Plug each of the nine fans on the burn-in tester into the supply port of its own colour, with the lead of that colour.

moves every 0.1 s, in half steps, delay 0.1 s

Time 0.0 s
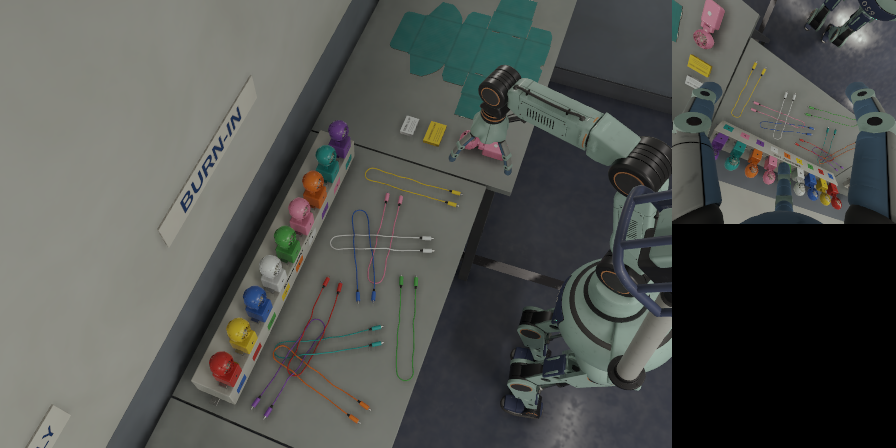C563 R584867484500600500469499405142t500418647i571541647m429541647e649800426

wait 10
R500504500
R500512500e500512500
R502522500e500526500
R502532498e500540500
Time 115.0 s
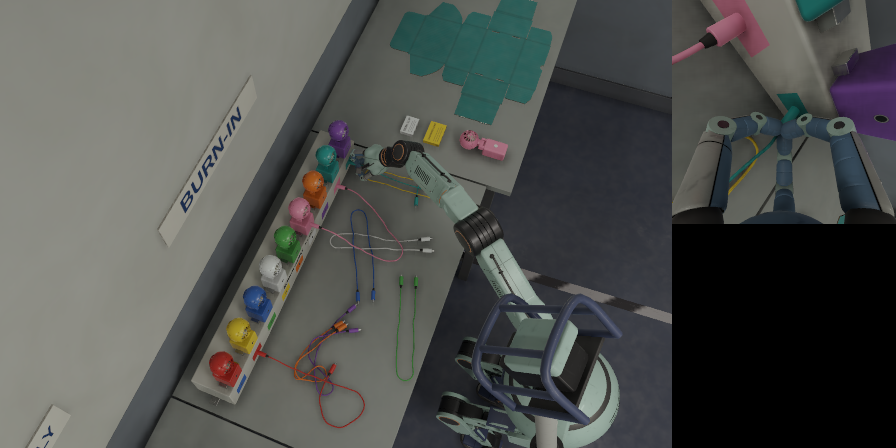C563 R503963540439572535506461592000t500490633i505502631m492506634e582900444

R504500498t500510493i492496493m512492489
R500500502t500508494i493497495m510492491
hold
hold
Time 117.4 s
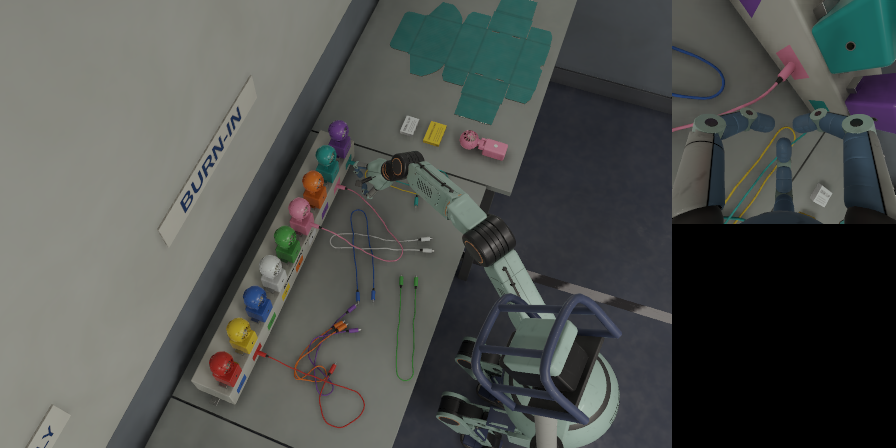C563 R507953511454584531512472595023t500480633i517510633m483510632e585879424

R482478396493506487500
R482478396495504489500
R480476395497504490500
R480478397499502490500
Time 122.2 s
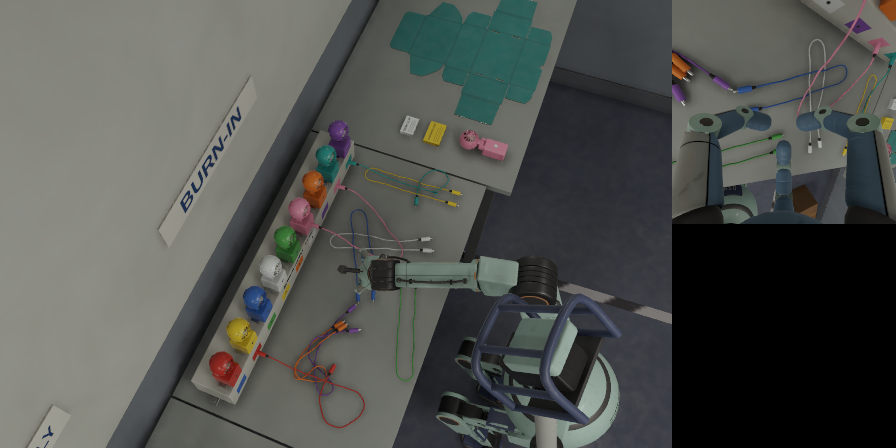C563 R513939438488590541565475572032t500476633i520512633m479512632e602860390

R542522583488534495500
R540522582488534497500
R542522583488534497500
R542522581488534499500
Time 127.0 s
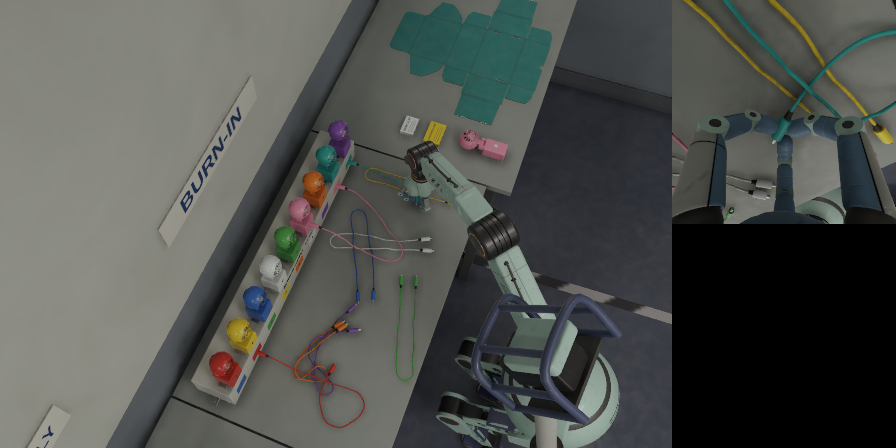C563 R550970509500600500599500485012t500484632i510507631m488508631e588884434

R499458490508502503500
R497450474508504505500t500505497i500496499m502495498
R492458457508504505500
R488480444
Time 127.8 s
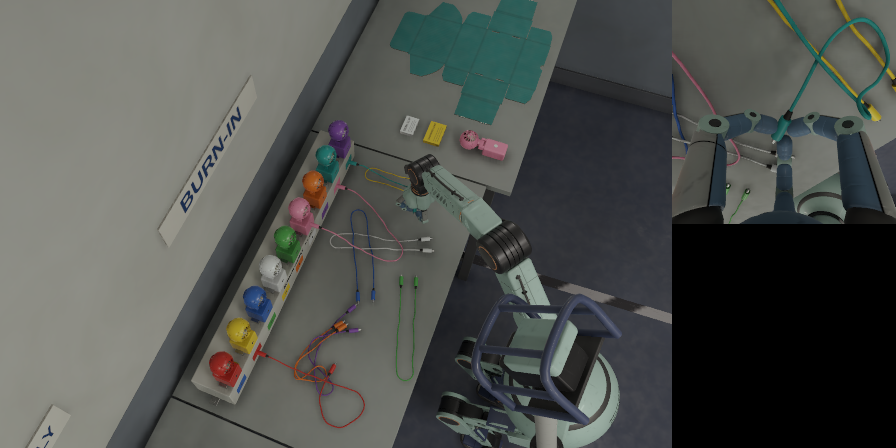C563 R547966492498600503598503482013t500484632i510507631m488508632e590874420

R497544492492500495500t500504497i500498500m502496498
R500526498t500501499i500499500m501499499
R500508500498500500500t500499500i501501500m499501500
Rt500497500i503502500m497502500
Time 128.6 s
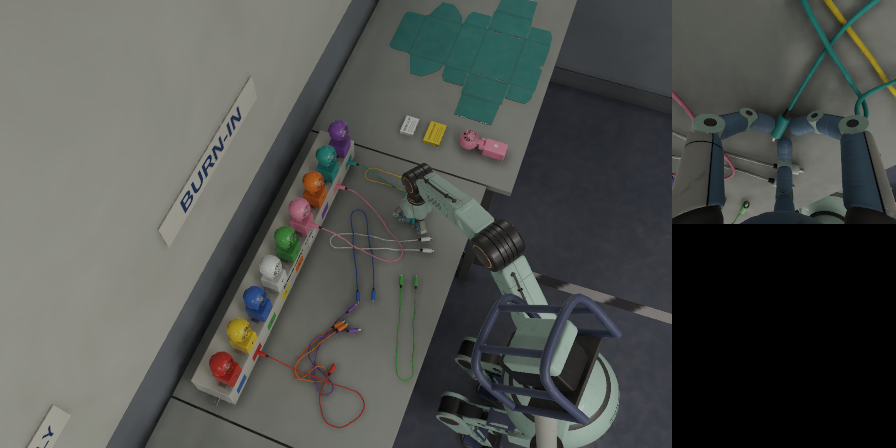C563 R547973491500600500598500482022t500479633i514509631m483510632e589876422

Rm499500501
hold
R500498500
R500496500i501500500
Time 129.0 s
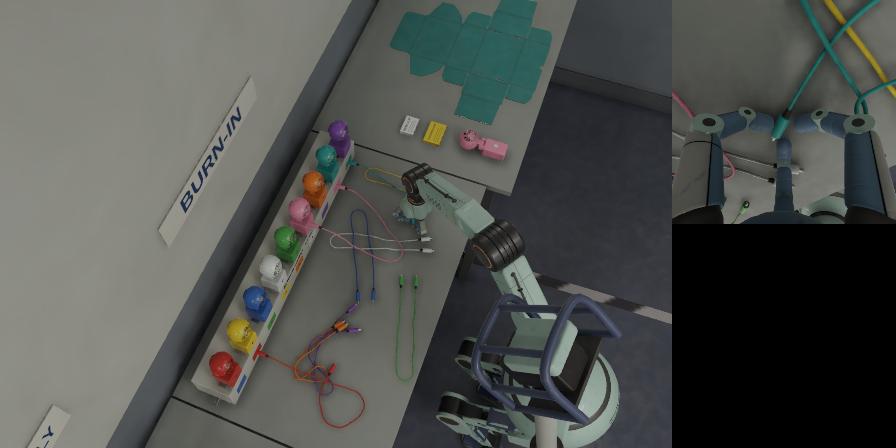C563 R547972491500600500598500482025t500479633i517511632m482510632e589876422

R500492500
R500486500
R500480500
R502474500
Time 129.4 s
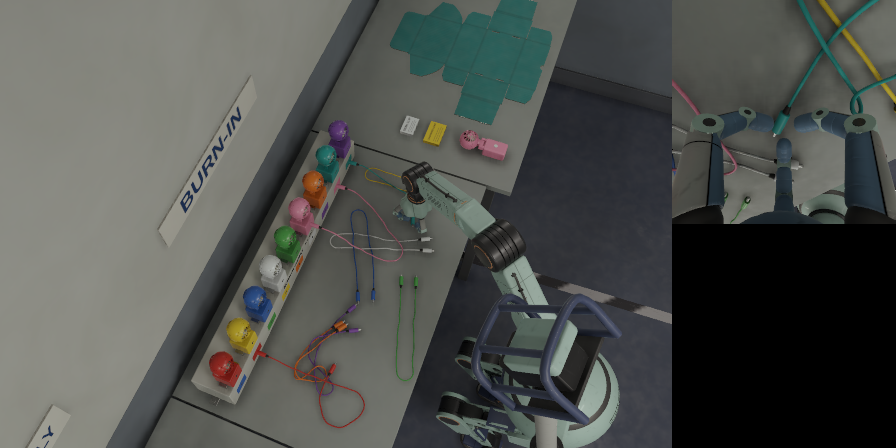C563 R547969491500600500598500482026t500479633i518510632m482510632e589876422

R502472500
R500482500
hold
hold
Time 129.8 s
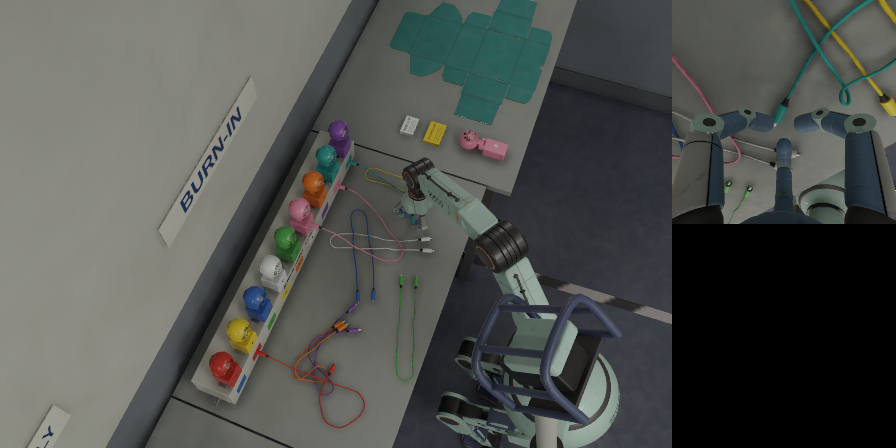C563 R547966491500600500598500482026t500479633i518510632m482510632e590875421

R500500500
R500498500500498500500t500501500
R500494500498492502500t500503498i497498498m503498498
R500490502494484501500t500501500i500500501m500499500
R500488504490476503500t500502499i497498498m504498498
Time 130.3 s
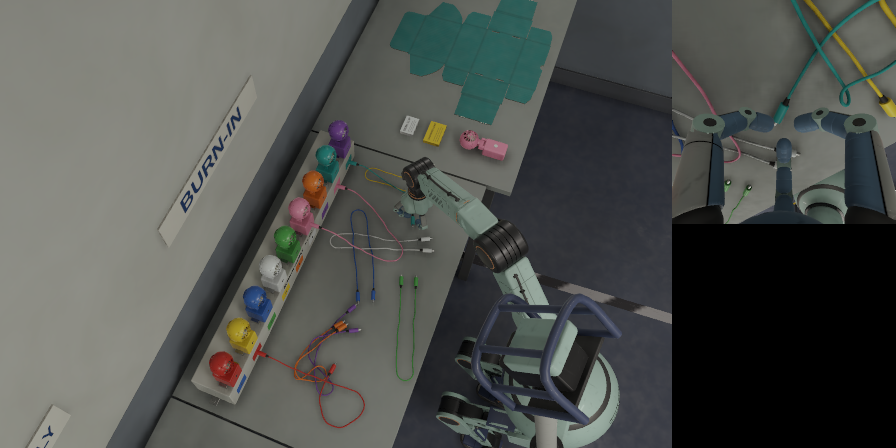C563 R547964491500600498599500488022t500481632i517510632m484509632e590875421

R500488504487468505500t500504498i494497497m506497497
R502488504485466505500t500499500i500500501m500500501
R501490506485466505500t500499502m498501502
R499492506487466507500t500498502
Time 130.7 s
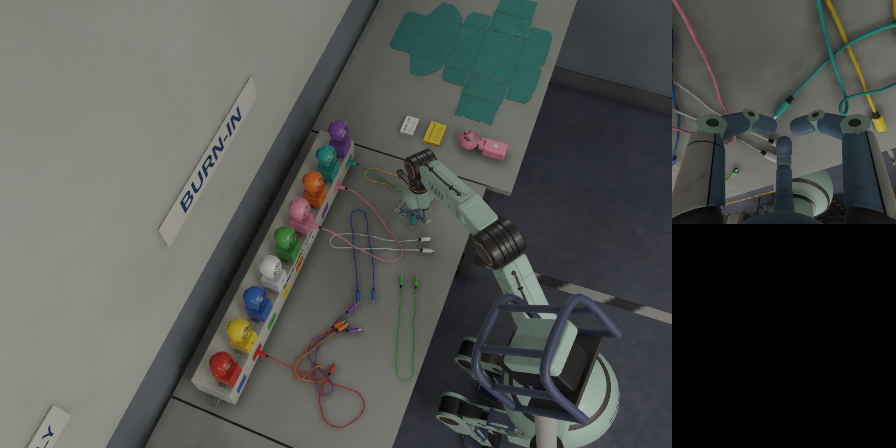C563 R547962492498599489600503510018t500482631i514508631m486508631e589878426

R500492504487468509500
R501492506487468509500
R501496506487466511500
R499496506487468511500
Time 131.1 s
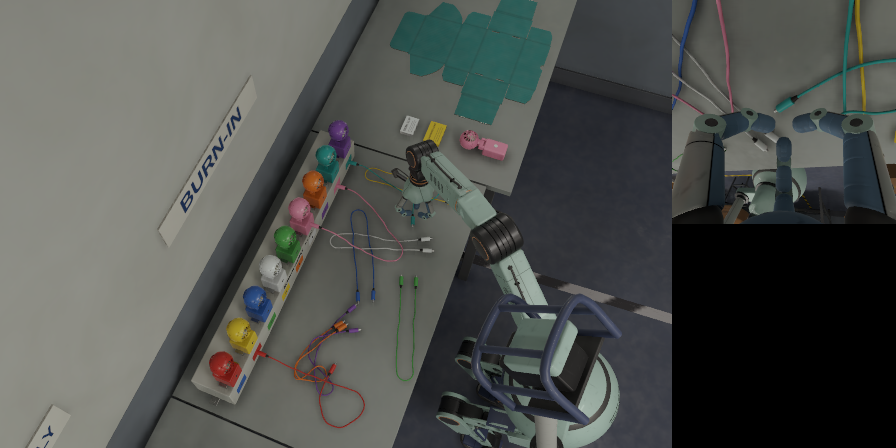C563 R547960493496597477592513537022t500481633i517510633m484509633e589882431

R499496506487468511500
R501498506489468513500
R499498506488468515500
R499500506488468515500
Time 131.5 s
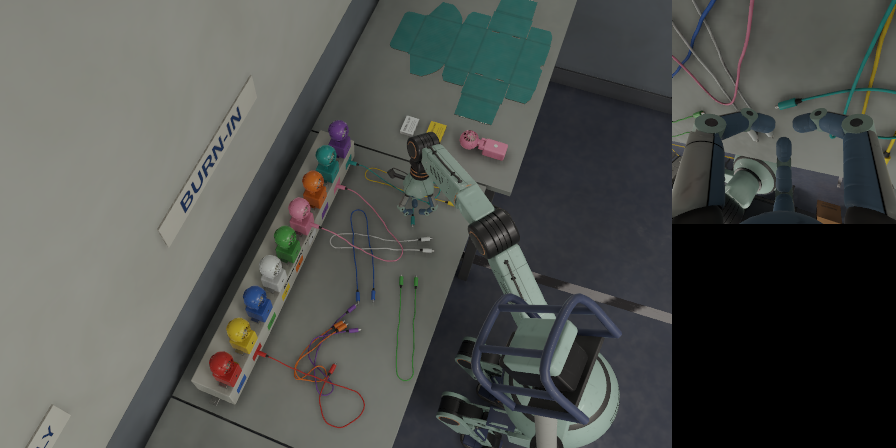C563 R547959494494595469581523554022t500481633i517510633m484509633e589887437

R499502506488468515500
R501500506488468515500
R502502504488470517500
R502504504488470519500
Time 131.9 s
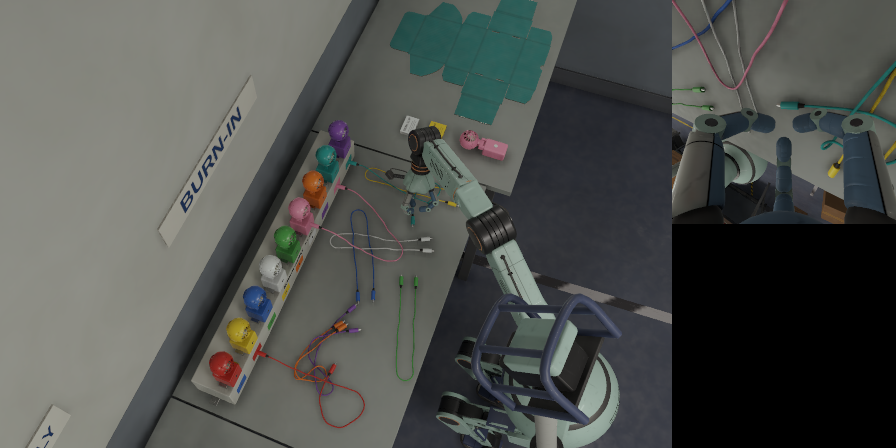C563 R547959495492591459562537569022t500481633i517510633m484509633e589893443

R499504506490470519500
R499506506490470519500
R500508504490470519500
R502512504490470519500
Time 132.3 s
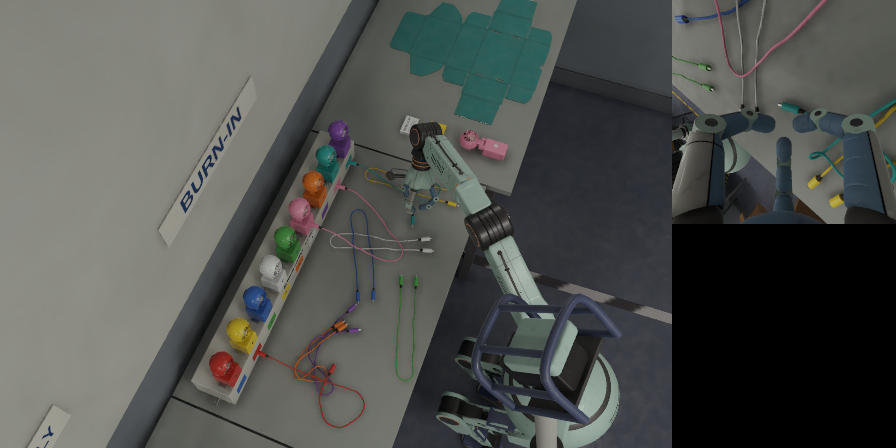C563 R547960496489585449536551578022t500481633i517510633m484509633e589900448

R500516504490472519500
R500524504490476515500
R500530504491484511500
R500520502493492505500
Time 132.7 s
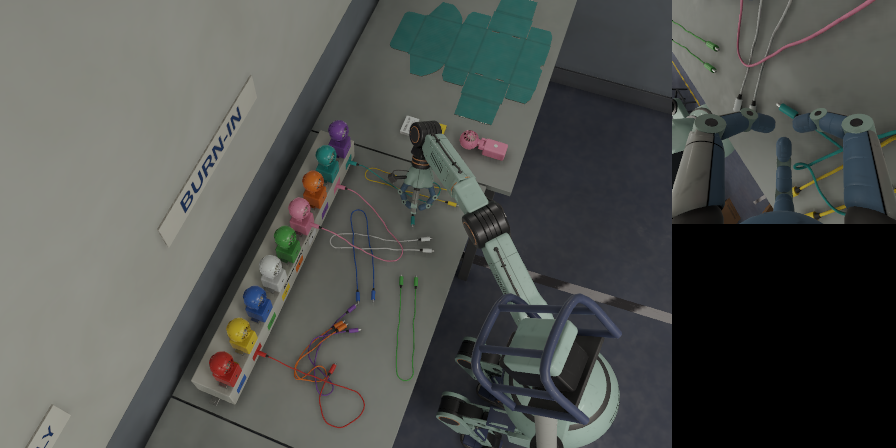C563 R547965496489580441516560579022t500481633i517510633m484509633e589909454

hold
hold
hold
hold
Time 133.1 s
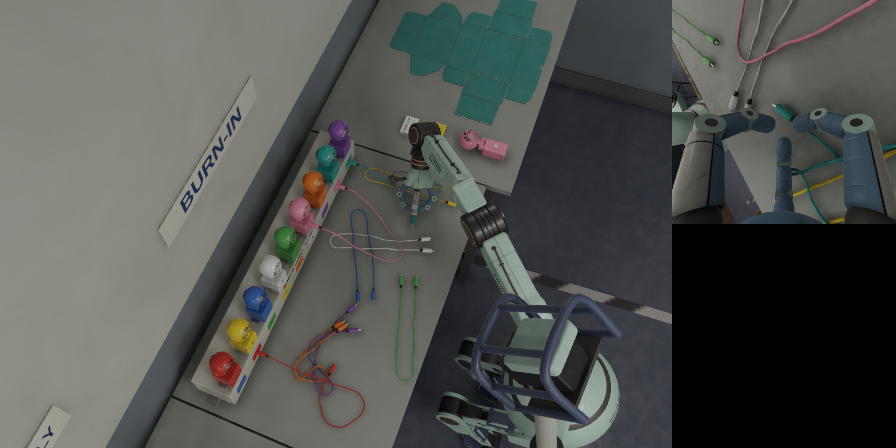C563 R547966496489579440515561578022t500481633i517510633m484509633e589910454

hold
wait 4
R496506500502486500500
R494514499502476500500
R494518495500482500500
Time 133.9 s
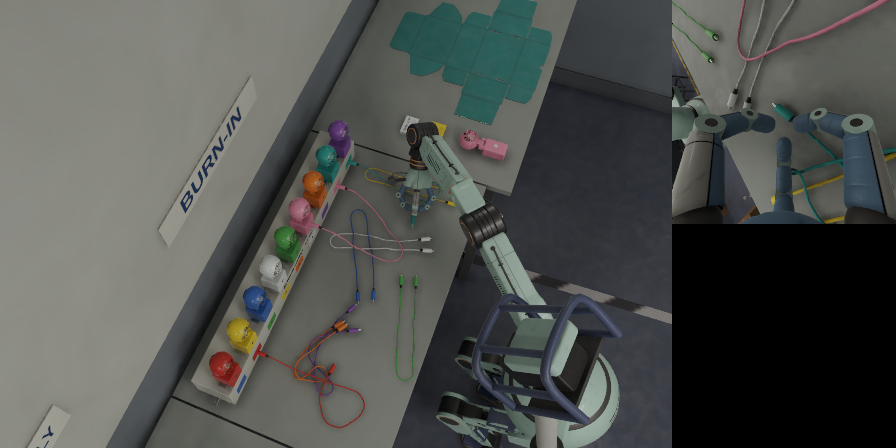C563 R546967496495580440507560580022t500481633i517510633m484509633e587913455

R499516492
R499512490
R499512494t500506500i495497500m504498500
R500512498
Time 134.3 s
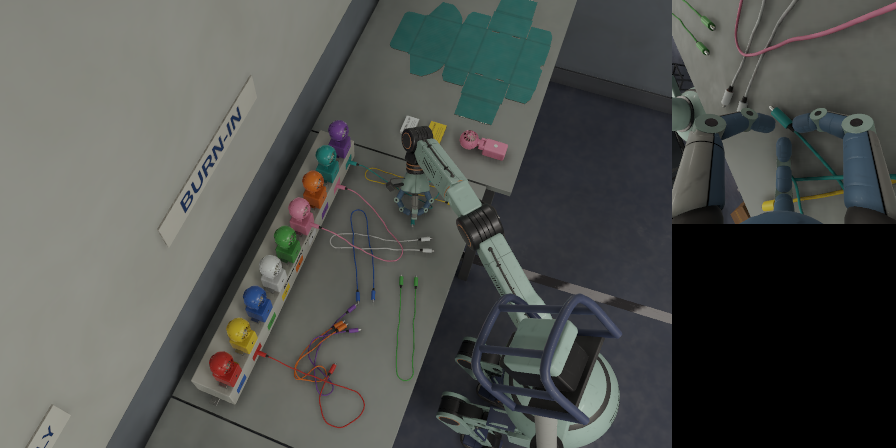C563 R546971495496580440505560580018t500483633i515509633m485509633e586912454

R500512500m505497500
Rt500504500i495497500m505497500
Rt500504500i495498500m505498500
Rt500504500i495498500m505498500
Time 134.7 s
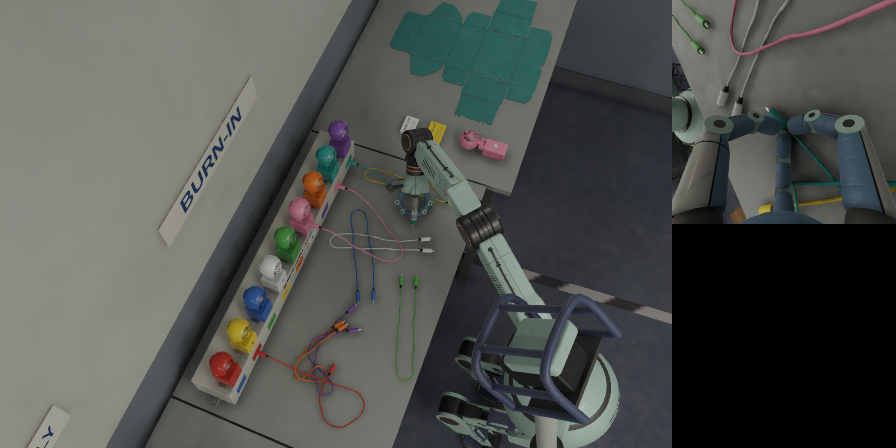C563 R546971495496580440505560580008t500488633i511506633m490506633e586913454

Rt500499500i499500499m505498500
Rt500500499i498499499m501500500
Rt500504497i493496495m505497495
R500500498i493497496m505497496
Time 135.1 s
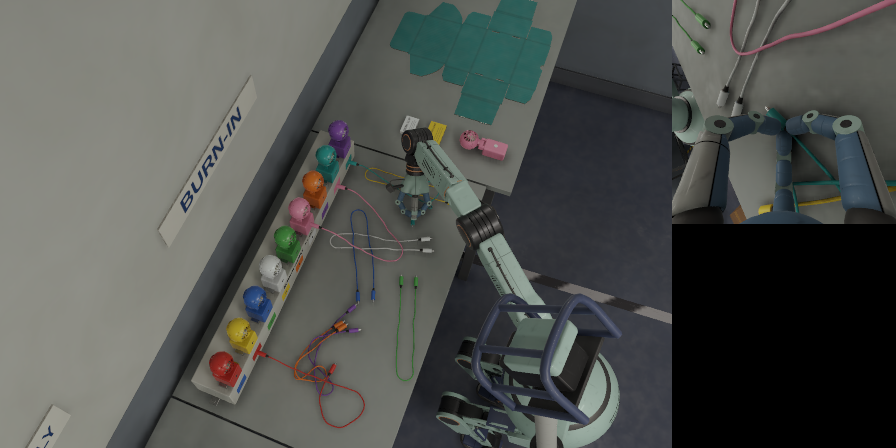C563 R546972495496580440505560580005t500489631i510505633m491505633e586913454

R500498498
R500494500t500503499m506497495
R500490500i493497495m507497495
R500484500t500502500i492497495m508497495
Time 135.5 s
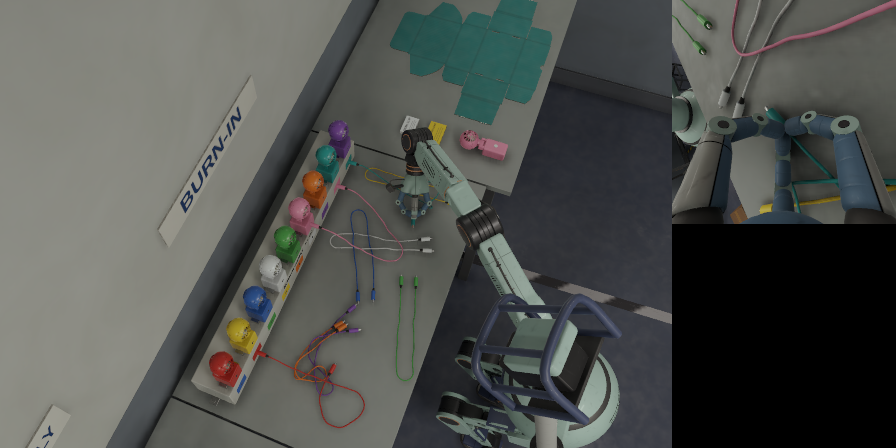C563 R546970494496580440505560580002t500492630i509504633m491503633e586912454

R500478500t500502499i491496494m508497494
R500474500t500503499m509496493
R500472500t500504499i490496493m510496493
R500478500
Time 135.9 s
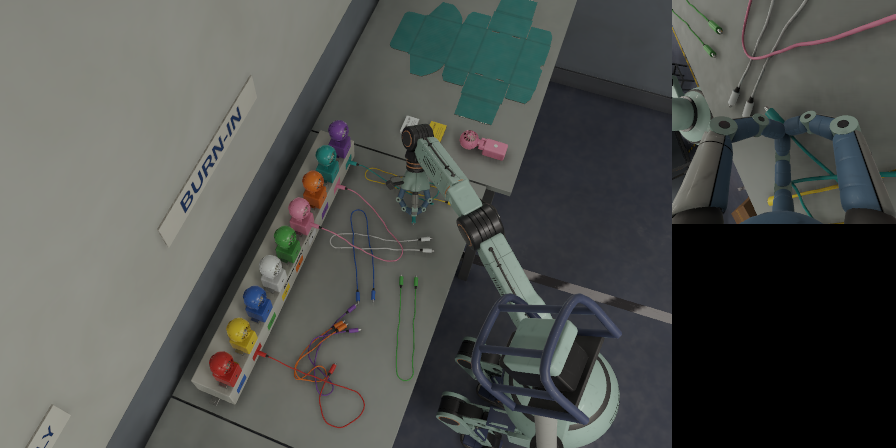C563 R546965495496580440505560580001t500493630i509503633m491503633e586911454

R500486500
R500492500i489495492m511495492
Rt500503498
hold
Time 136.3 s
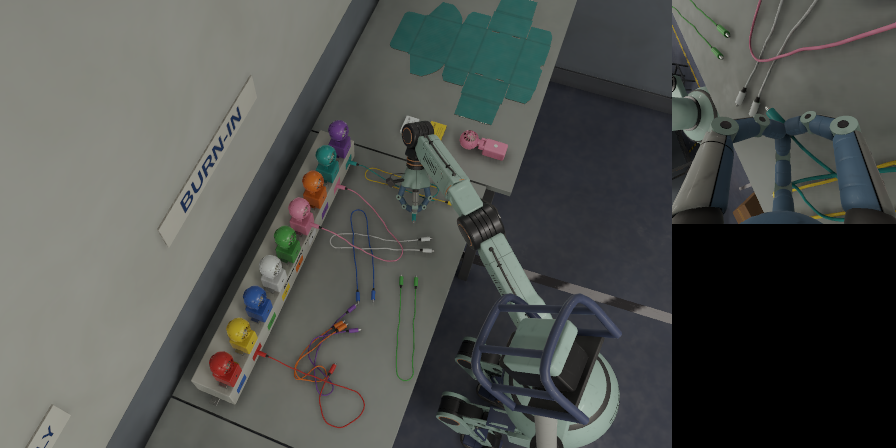C563 R546963495496580440505560580001t500494630i509504633m491504633e586911454

hold
hold
R498490500502510498500
R496482502502522496500
R494476503502532496500
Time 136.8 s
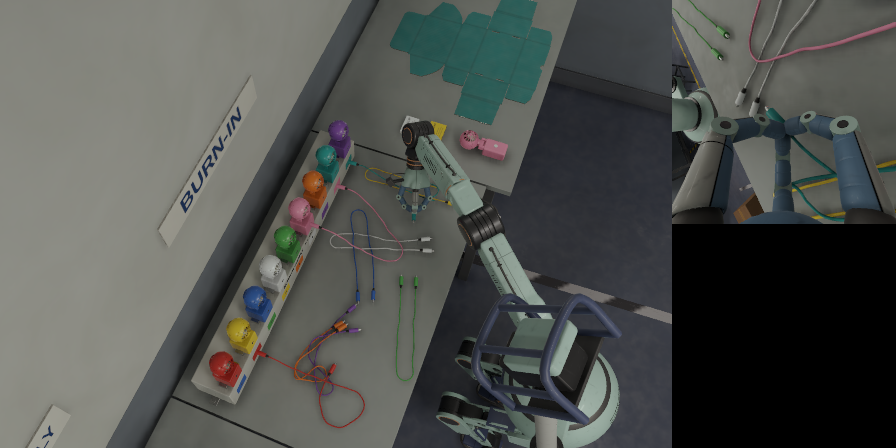C563 R545961495493580441512559580001t500493630i509504633m491503633e587909453

R489478505502534496500
R485478507502536496500
R483480508500538498500
R481480508500538498500
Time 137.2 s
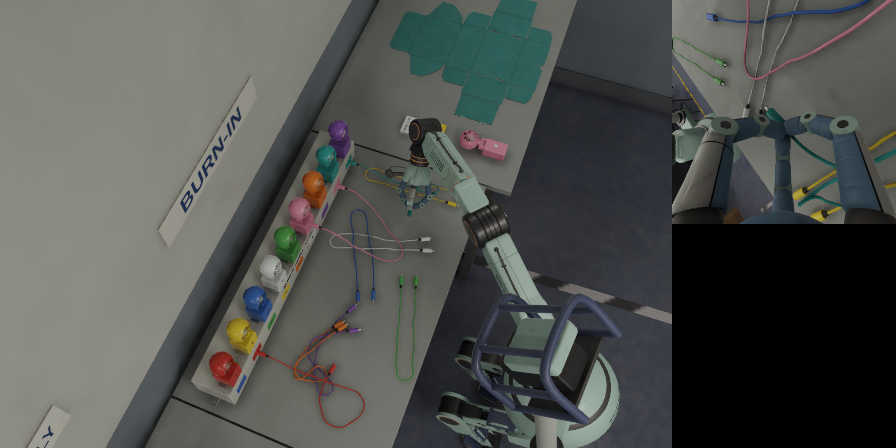C563 R543957496482581445532558575001t500493630i509504633m491503633e590903451

R481482508500538498500
R479484510498536498500t500504498
R477486512496536498500
R477486512494536499500
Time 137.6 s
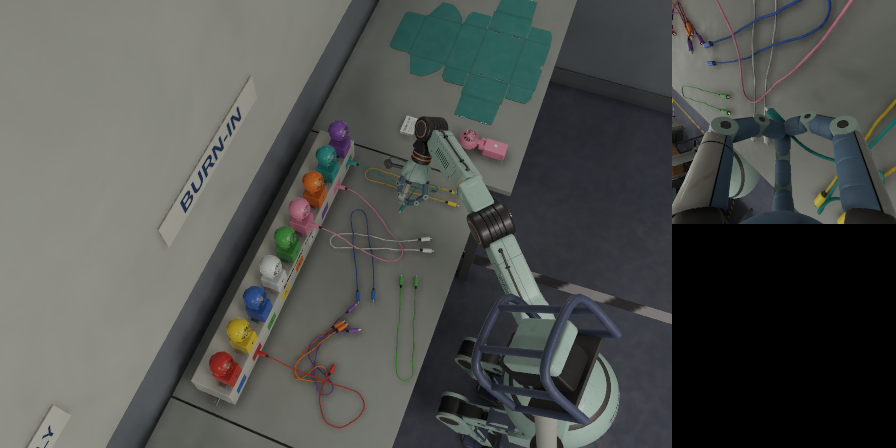C563 R537953499467581452555558560001t500494630i509504633m491503633e591898449

R477486510494536499500
R477488510494536499500
R475488510492536499500
R475488511492536499500
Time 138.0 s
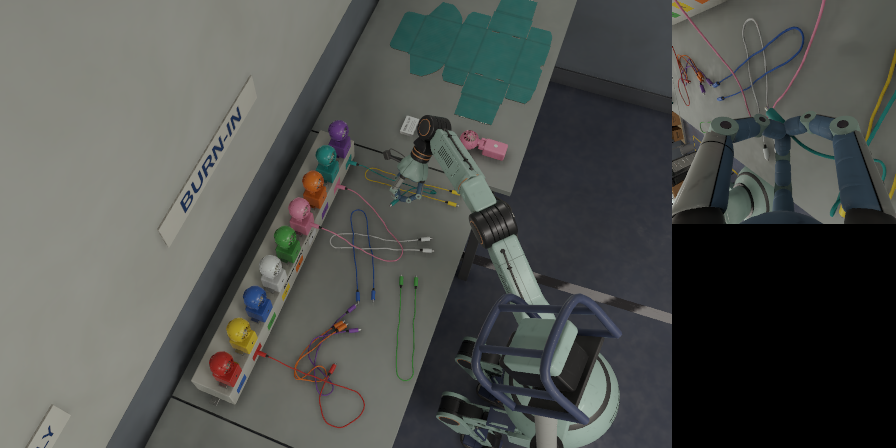C563 R531950501455579458569560540001t500494630i509504633m491503633e592895447

R473490511490536501500
R473490511488534501500
R475490511488534501500
R473490511488534503500
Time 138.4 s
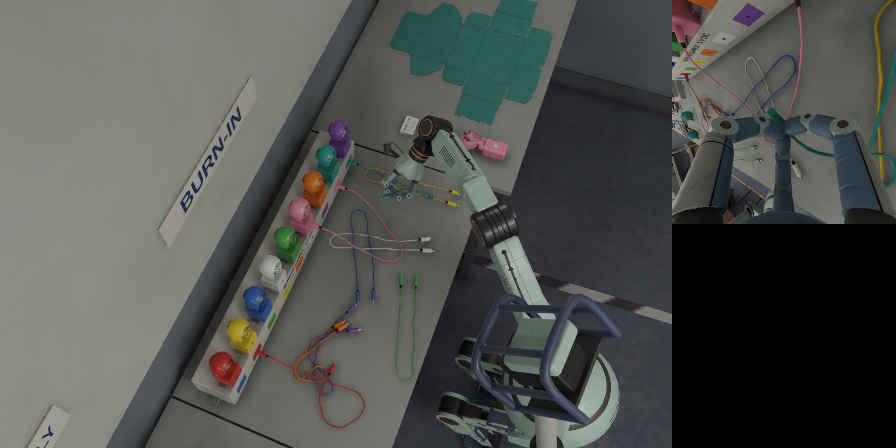C563 R526948503446576463576562518001t500494630i509504633m491503633e592894445

R473490511486534503500
R473492513484534502500
R473494511484532502500
R473494511484532502500
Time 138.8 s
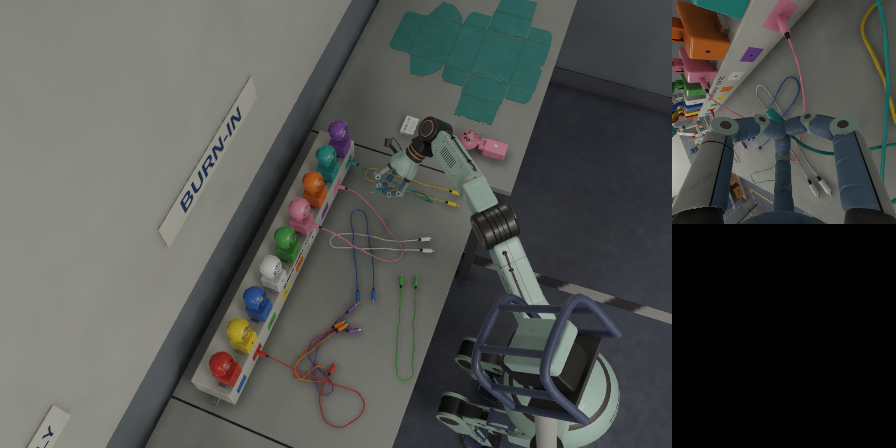C563 R520946506437571470576564491001t500494630i509504633m491503633e592893444

R471492513483532504500
R471492513483532504500
R471494513481532504500
R469494513479530504500
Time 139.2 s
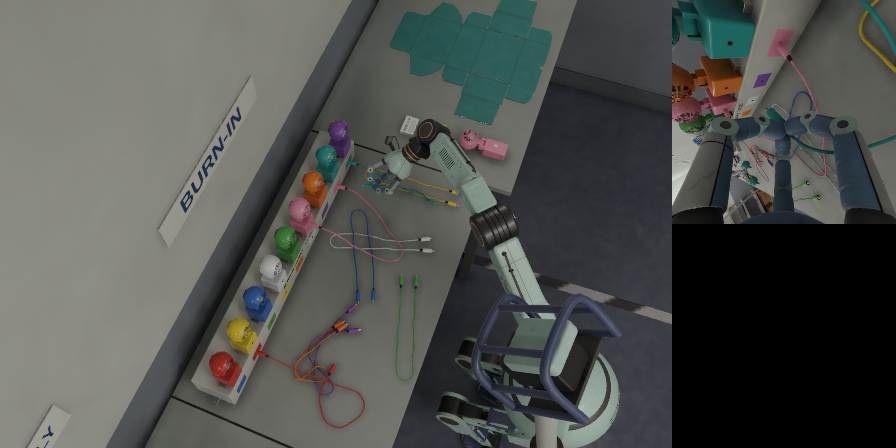C563 R513944509429566477570563465001t500494630i509504633m491503633e591892444

R469496513479530504500
R467496513479530506500
R467496513479528506500
R466500515483520506500
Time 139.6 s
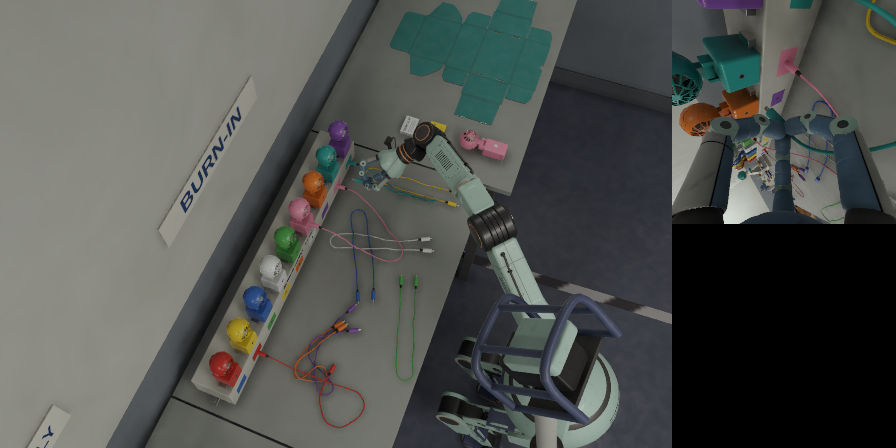C563 R506943512422560483557557441001t500494630i509504633m491503633e589894444

R468502515491514505500
R479502510496508504500
hold
hold
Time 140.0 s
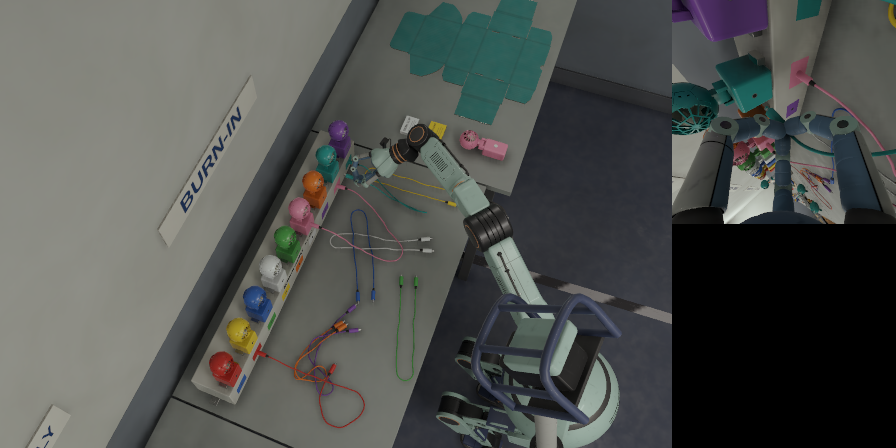C563 R500943515419557486550554432001t500494630i509504633m491503633e588896445

hold
hold
hold
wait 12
R493498505
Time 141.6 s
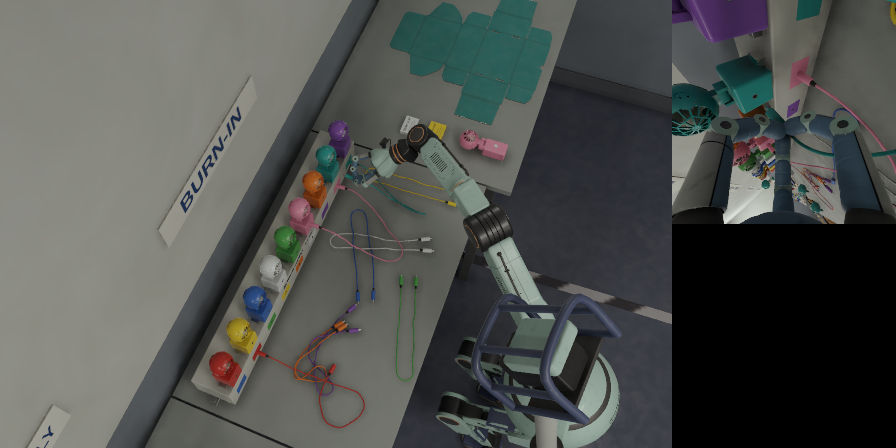C563 R500943515419557486550554432001t500494630i509504633m491503633e588896445

R487496511502502498500
R485496513502504498500
R485496511502504498500
R485500507
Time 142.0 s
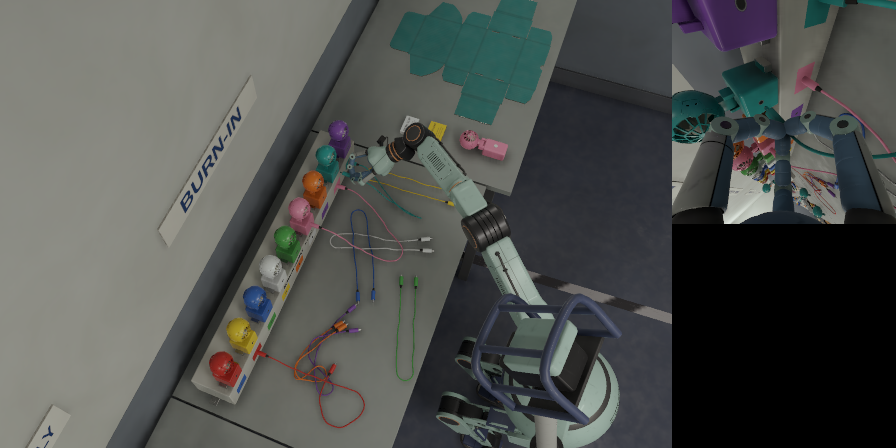C563 R497943517420558489549555432001t500494630i509504633m491503633e587899446

R488502501
R490502497
R490500495
R492500499
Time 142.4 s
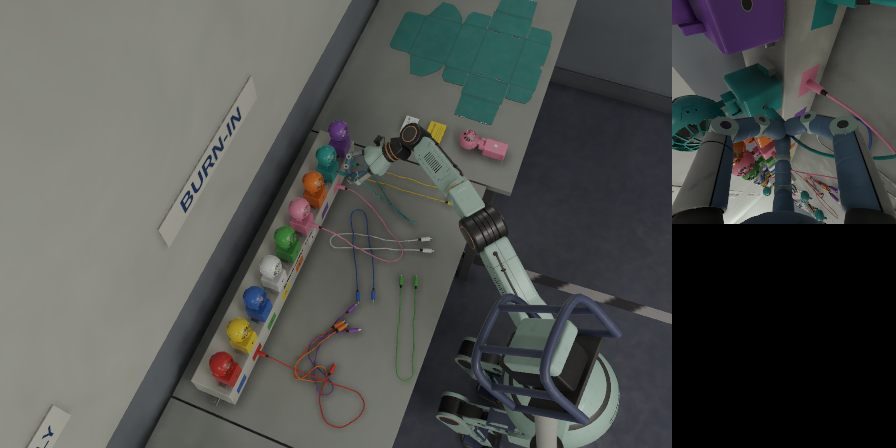C563 R495943517420558489549555432001t500494630i509504633m491503633e586900446

R491500505
R491500507
R489500505m512495492
R489500505t500505497i487494490m513494490
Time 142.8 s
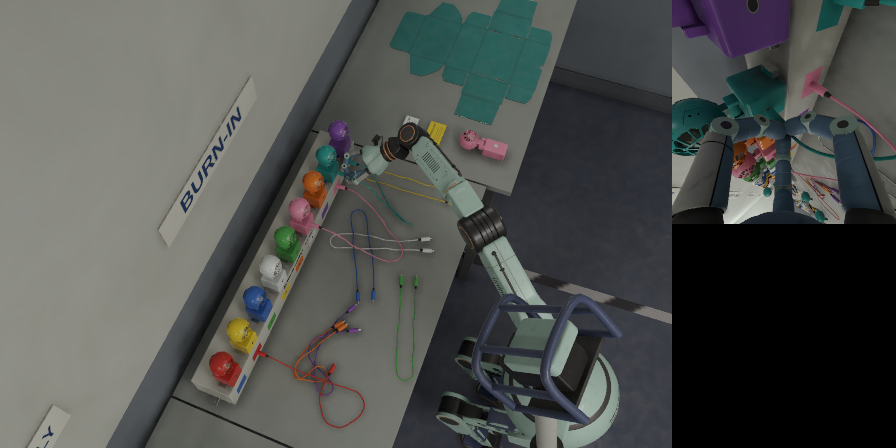C563 R494943518420558489549555432001t500494630i509504633m491504633e585902448

R487500505i486493489m514493489
R485502507t500506496m515492488
R485502507
R487502505
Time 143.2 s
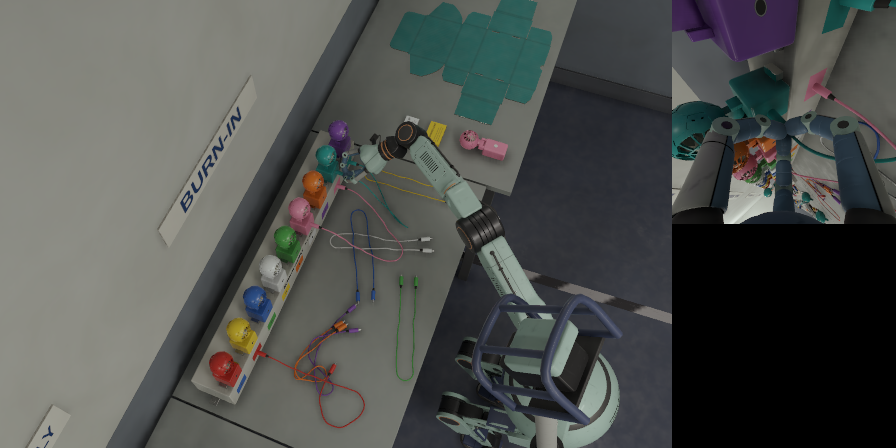C563 R493942518420558489549555432001t500495630i509505633m491505633e584905449

R490502503i485492488
R494504501
R498504500
R504502496
